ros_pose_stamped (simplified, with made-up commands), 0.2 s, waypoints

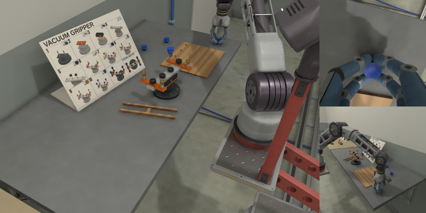R 653 -608 24, 0 0 -100, -97 -25 0, 1, tips 19 -8 146, 18 9 145, -18 9 145, -18 -9 145. Base. Camera 270 809 750, 36 -67 -65, -88 -47 0
pose: {position: {x: 0.6535, y: -0.6079, z: 0.0244}, orientation: {x: 0.791, y: -0.612, z: -0.001, w: 0.001}}
gripper: {position: 0.0008}
thumb: {thumb_x: 0.0189, thumb_y: -0.0083, thumb_z: 0.1457}
index: {index_x: 0.0184, index_y: 0.0086, index_z: 0.1452}
middle: {middle_x: -0.0184, middle_y: 0.0088, middle_z: 0.1454}
ring: {ring_x: -0.0184, ring_y: -0.0089, ring_z: 0.1455}
base: {forward: 0.0000, left: 0.0000, turn_left: 0.000}

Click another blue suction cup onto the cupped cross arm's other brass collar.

pose: {position: {x: 0.6535, y: -0.6079, z: 0.0264}, orientation: {x: 0.794, y: -0.608, z: 0.002, w: 0.000}}
gripper: {position: 0.0000}
thumb: {thumb_x: 0.0185, thumb_y: 0.0008, thumb_z: 0.1417}
index: {index_x: 0.0184, index_y: -0.0042, index_z: 0.1392}
middle: {middle_x: -0.0184, middle_y: -0.0048, middle_z: 0.1394}
ring: {ring_x: -0.0184, ring_y: 0.0047, ring_z: 0.1394}
base: {forward: 0.0000, left: -0.0002, turn_left: 0.000}
